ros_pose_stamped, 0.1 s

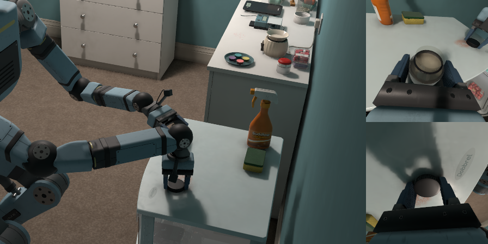R 780 -91 813, 0 0 -100, -96 -29 0, 54. L 710 177 831, 87 -43 -24, -44 -90 0, 71. Camera 1047 -1387 1856, -17 83 -53, 97 25 8
right_pose: {position: {x: 0.7797, y: -0.0905, z: 0.8133}, orientation: {x: -0.804, y: 0.594, z: -0.001, w: 0.000}}
right_gripper: {position: 0.0541}
left_pose: {position: {x: 0.7101, y: 0.1767, z: 0.8314}, orientation: {x: 0.768, y: -0.180, z: 0.600, w: 0.138}}
left_gripper: {position: 0.0714}

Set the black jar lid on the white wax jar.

right_pose: {position: {x: 0.7798, y: -0.0906, z: 0.8177}, orientation: {x: -0.806, y: 0.593, z: -0.001, w: 0.000}}
right_gripper: {position: 0.0420}
left_pose: {position: {x: 0.7102, y: 0.1766, z: 0.8313}, orientation: {x: 0.768, y: -0.180, z: 0.599, w: 0.138}}
left_gripper: {position: 0.0600}
